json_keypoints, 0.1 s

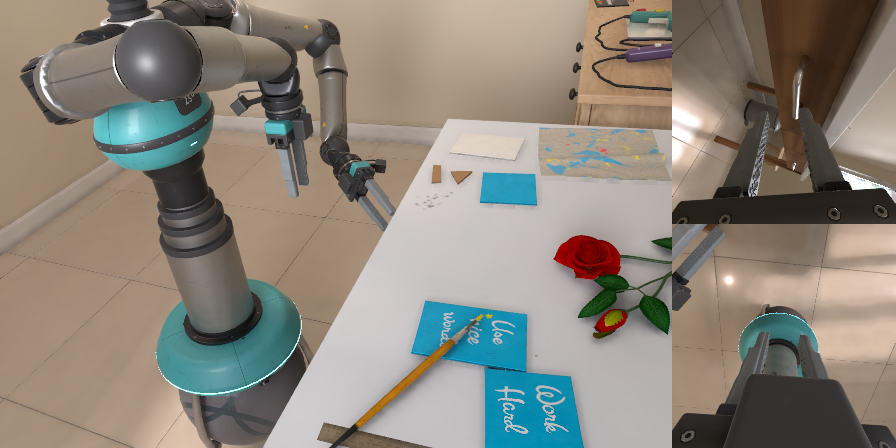R 281 -5 185, 0 1 -100, 0 -100 -1, 32. L 400 120 49, 73 -61 -30, 40 3 92, 32. Camera 714 -717 642, -38 74 -55, 92 39 -12
{"right": {"points": [281.4, -6.6, 305.5, 281.3, 20.5, 185.8, 281.2, -31.1, 185.2]}, "left": {"points": [312.3, 192.9, 84.9, 410.8, 120.5, 72.8, 389.9, 119.0, 24.8]}}

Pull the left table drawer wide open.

{"right": {"points": [281.5, -6.7, 305.5, 281.4, 20.4, 185.8, 281.3, -31.2, 185.2]}, "left": {"points": [317.3, 193.5, 80.2, 412.3, 116.2, 71.0, 393.4, 116.4, 22.2]}}
